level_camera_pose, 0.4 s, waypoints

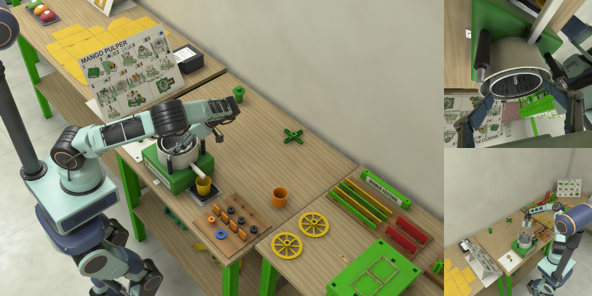R -176 1316 1302, -70 70 15, -21 0 -98, 122. Base. Camera 2264, 0 72 69, 100 0 0
R456829576430570515479500402122 B500500500

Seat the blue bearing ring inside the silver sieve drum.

R460816568435575514488508401082
